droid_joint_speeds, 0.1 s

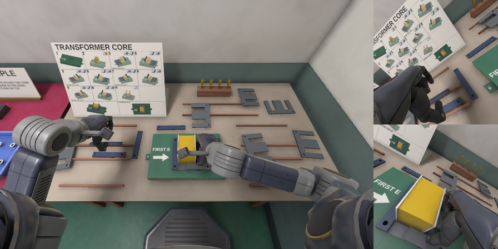R joints 49 43 -109 127 8 -88 80, 358 -45 38, -1 19 -98, 100 -2 -1, 24, tips 17 20 107, 16 73 108, 6 45 62, -10 43 56, -22 42 51. L joints 90 41 -81 133 37 -92 21, 381 270 113, 0 0 -100, -100 0 0, 28, tips 16 -17 106, 16 -77 107, 7 -44 74, -10 -40 66, -22 -39 60. Torso joints 522. Base. Head 0 55. Camera 104 0 592, 57 0 -82, 0 -100 0

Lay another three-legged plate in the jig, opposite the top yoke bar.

[0.00, 0.00, 0.00, 0.00, 0.00, 0.00, 0.00, 0.76, -0.001, -0.030, 0.010, 0.000, 0.040, 0.010, 0.000, 0.000, 0.000, 0.000, 0.000, 0.000, 0.000, 0.000, 0.000, 0.00, 0.00, 0.00, 0.00, 0.00, 0.00, 0.00, 0.71, 0.000, 0.000, 0.000, 0.000, 0.000, 0.000, 0.000, 0.000, 0.000, 0.000, 0.000, 0.000, 0.000, 0.000, 0.000, 0.000, 0.000, 0.000, 0.00, 0.00, 0.00]
